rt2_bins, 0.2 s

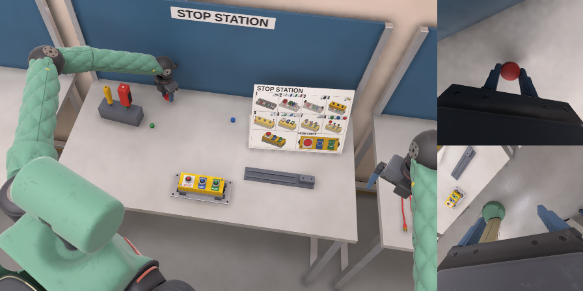R 605 -532 648, 0 0 -100, 0 -100 0, 110. L 864 480 48, 0 0 -100, -9 -100 0, 38. Base. Camera 1 -429 1525, 45 31 -84, 59 -80 2

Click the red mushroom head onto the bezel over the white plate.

0 128 128 128 128 128 128 0 107 103 139 128 128 128 187 128 128 128
